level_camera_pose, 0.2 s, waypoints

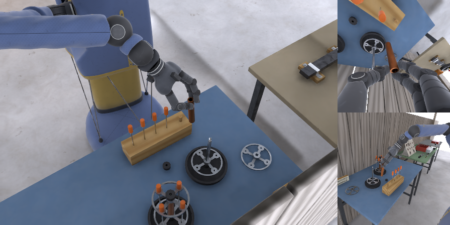R 66 936 748, 61 79 -6, 40 -24 89, 9, tips 0 -20 176, 15 18 178, -15 6 177. Base. Camera 1214, -1 80 60, 100 1 0
R516734437561579494540476589009t500500500i500500500m500500500 B500500500

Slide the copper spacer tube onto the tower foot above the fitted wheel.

R522727427558580486552476582000t500506498i500492497m500499499
